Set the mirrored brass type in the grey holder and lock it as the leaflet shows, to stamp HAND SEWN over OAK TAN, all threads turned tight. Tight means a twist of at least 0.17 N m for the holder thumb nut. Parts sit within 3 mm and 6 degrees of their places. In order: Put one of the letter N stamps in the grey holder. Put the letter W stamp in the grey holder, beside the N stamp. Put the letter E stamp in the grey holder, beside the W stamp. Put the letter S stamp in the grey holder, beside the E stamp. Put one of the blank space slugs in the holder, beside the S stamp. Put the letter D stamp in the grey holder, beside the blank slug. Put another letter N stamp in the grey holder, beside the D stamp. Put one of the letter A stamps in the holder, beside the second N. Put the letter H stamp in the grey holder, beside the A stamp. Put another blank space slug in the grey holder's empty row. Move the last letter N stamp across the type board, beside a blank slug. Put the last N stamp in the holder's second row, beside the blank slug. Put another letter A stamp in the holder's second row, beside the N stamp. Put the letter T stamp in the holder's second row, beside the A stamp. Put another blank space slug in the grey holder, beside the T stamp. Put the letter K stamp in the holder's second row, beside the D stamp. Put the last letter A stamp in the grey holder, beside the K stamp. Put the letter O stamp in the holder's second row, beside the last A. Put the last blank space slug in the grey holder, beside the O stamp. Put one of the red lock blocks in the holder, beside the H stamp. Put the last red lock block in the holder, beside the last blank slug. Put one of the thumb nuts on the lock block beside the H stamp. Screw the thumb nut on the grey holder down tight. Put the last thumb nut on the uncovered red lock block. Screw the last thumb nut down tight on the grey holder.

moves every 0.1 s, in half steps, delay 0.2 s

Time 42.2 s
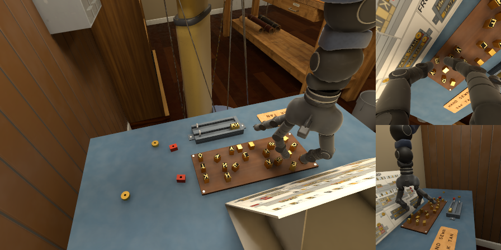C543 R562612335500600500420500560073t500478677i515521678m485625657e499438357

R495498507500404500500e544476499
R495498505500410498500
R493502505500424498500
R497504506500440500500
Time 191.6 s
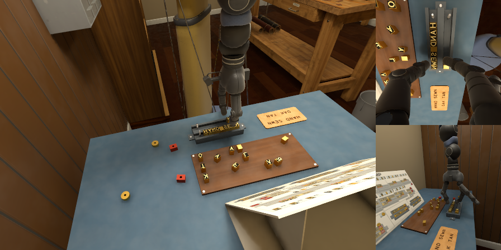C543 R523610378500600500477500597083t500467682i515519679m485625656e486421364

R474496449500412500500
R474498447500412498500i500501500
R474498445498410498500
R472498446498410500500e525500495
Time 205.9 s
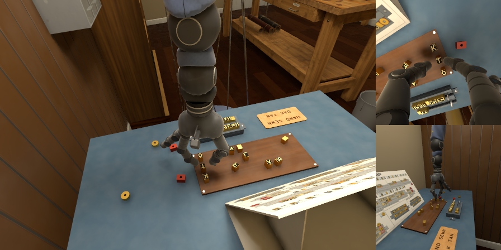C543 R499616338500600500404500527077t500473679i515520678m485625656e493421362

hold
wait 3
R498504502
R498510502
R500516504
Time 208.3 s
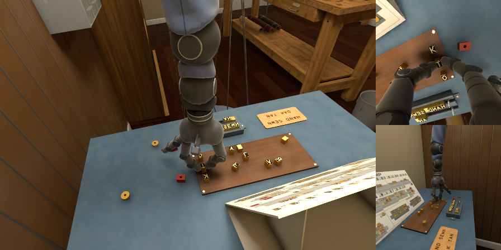C543 R499622338500600500404500527062t500485677i515514679m485625656e491427361

Rt500506497i500488495
hold
hold
R500492502
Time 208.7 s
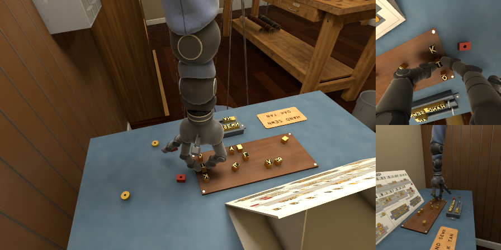C543 R499622338500600500404500527061t500486676i515513678m485625656e490427361

R502490502
R505490505
R509492505
R515494506
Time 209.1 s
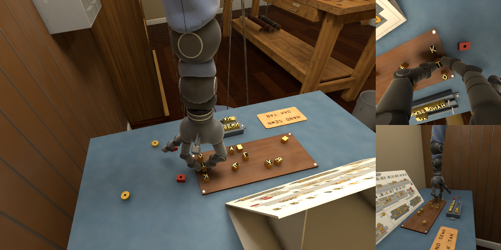C543 R499621338500600500404500527061t500486676i515513678m485625656e491426361

R521496509
R519498508
R513500506
R508502503
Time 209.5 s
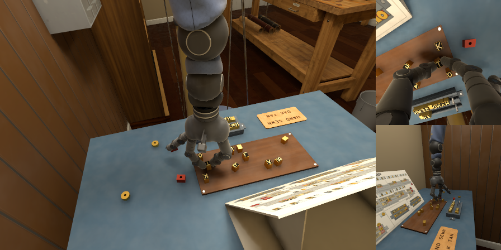C543 R503621339500600500404500527061t500486676i515513678m485625656e491426361

R502502502
R498500504
R498498504
hold
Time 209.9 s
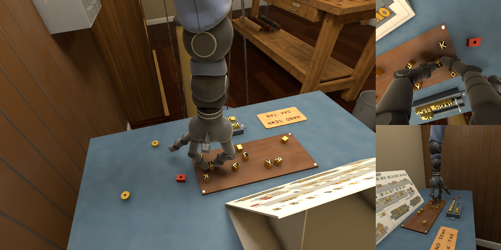C543 R505622339500600500404500527061t500486676i515513678m485625656e491427361

hold
Rt500489500i500510500
Rt500485499i500510499
Rt500486498i500510498
Rt500495500i500505500
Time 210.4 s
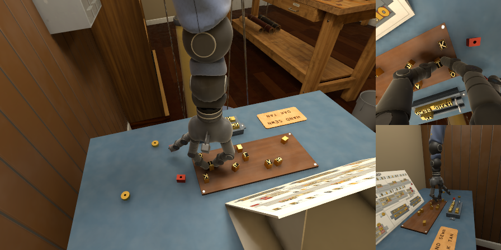C543 R505622340500600500404500527063t500484676i515514678m485625656e491427361

Rt500503501i500500501
Rt500506502
Ri500497501
Ri500498500
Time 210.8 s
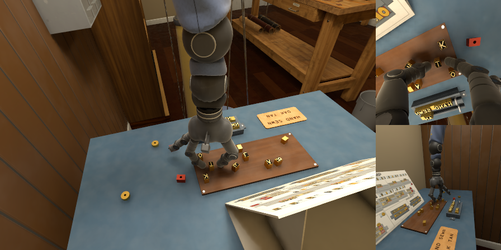C543 R505622340500600500404500527079t500473675i515523677m485625656e491427361

hold
hold
R500484502
R500472502500502500500
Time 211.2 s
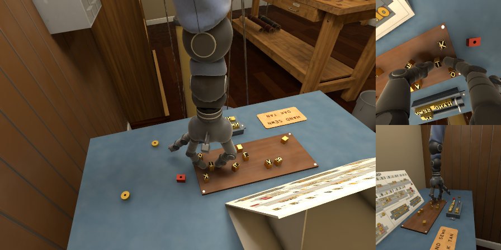C543 R505622340500600500404500527073t500478676i515521678m485625656e491427361

R500462502500514500500
R500462502500530500500
R500474500500550500500
R500486498500566500500
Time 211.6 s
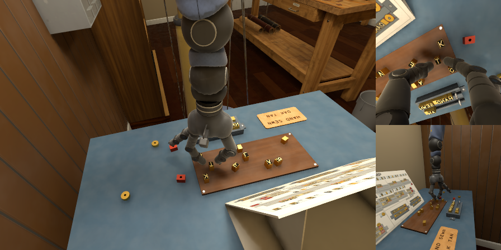C543 R505616340500600500406500534073t500478676i515521678m485625656e492422362

R502494496500578500500
R502496496500584500500
R502498498500586500500
R502496498500586500500
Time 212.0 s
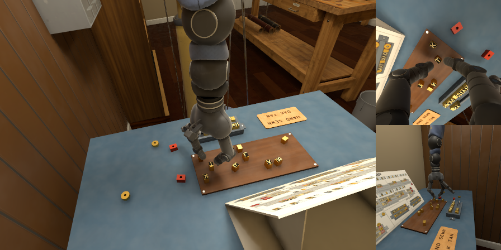C543 R505614339500600500436500576073t500478676i515521678m485625656e489420363

R500498500500580500500
R502498498500572500500
R500500498500558500500
R500502500500544500500
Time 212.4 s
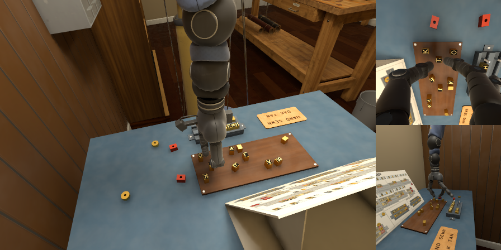C543 R506614338500600500493500600073t500478676i515521678m485625656e483422365

R500506500500528500500
R500506500500512500500
R500504502
hold
